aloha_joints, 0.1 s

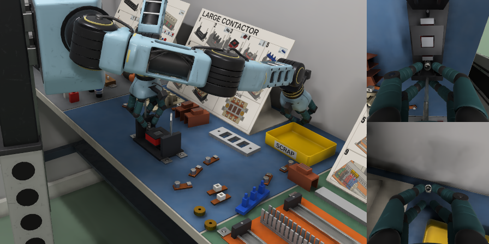R joints 77 25 -95 56 -95 40 -89, 697 -125 36, 49 30 -82, 53 -85 0, 10, tips 19 -12 132, 19 14 132, -19 11 131, -19 -11 131. L joints 112 -8 -115 117 -78 60 -47, 233 -53 62, -1 7 -100, -96 -29 -1, 16, tips 19 15 131, 19 -17 131, -19 -9 131, -19 9 131. Torso joints 719. Base. Camera -84 -1202 681, 31 83 -47, 94 -34 3
[1.956, -0.137, -2.000, 2.041, -1.365, 1.043, -0.826, 0.14, 0.019, 0.015, 0.131, 0.019, -0.017, 0.131, -0.019, -0.009, 0.131, -0.019, 0.009, 0.131, 1.347, 0.428, -1.651, 0.976, -1.652, 0.702, -1.562, 0.09, 0.019, -0.012, 0.132, 0.019, 0.014, 0.132, -0.019, 0.011, 0.131, -0.019, -0.011, 0.131, 0.719, 0.000, 0.000, 0.000]

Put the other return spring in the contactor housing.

[2.003, -0.095, -1.928, 2.065, -1.299, 1.096, -0.850, 0.23, 0.019, 0.020, 0.131, 0.019, -0.020, 0.131, -0.019, -0.019, 0.131, -0.019, 0.019, 0.131, 1.347, 0.428, -1.651, 0.976, -1.652, 0.702, -1.562, 0.00, 0.019, -0.013, 0.131, 0.019, 0.013, 0.132, -0.019, 0.005, 0.131, -0.019, -0.005, 0.131, 0.719, 0.000, 0.000, 0.000]
